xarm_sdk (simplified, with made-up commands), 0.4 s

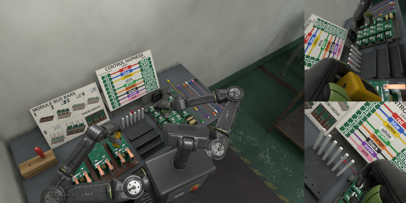R 448 -135 173, 9 5 -100, 90 43 10, 9, tips 17 30 106, 18 64 108, 6 43 74, -10 40 66, -22 39 59. L 329 196 286, -1 -3 -100, -63 78 -2, 35, tips 17 -21 124, 22 -72 126, 5 -70 125, -13 -64 122, -27 -66 109. Base. Camera -271 324 1339, 55 -31 -78, -43 -90 5
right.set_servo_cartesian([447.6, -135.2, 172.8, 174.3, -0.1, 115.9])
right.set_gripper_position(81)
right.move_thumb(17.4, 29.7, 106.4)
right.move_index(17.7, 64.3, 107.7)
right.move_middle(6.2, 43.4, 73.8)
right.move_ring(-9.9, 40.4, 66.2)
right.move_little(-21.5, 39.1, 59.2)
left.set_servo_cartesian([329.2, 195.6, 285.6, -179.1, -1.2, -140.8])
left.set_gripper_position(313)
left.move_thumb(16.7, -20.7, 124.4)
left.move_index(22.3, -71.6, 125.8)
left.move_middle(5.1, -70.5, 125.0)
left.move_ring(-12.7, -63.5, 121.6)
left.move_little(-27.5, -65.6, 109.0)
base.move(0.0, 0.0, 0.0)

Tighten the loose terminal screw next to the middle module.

right.set_servo_cartesian([448.1, -134.9, 172.6, 174.4, -0.2, 115.9])
right.set_gripper_position(79)
right.move_thumb(17.5, 29.4, 106.0)
right.move_index(17.2, 63.7, 107.3)
right.move_middle(6.2, 43.5, 73.9)
right.move_ring(-9.9, 40.5, 66.4)
right.move_little(-21.4, 39.3, 58.5)
left.set_servo_cartesian([328.5, 195.9, 279.1, -179.3, -1.4, -140.9])
left.set_gripper_position(181)
left.move_thumb(20.8, -62.7, 108.4)
left.move_index(20.6, -45.4, 116.8)
left.move_middle(4.6, -55.3, 119.4)
left.move_little(-27.5, -66.0, 109.0)
base.move(0.0, -0.1, 0.0)
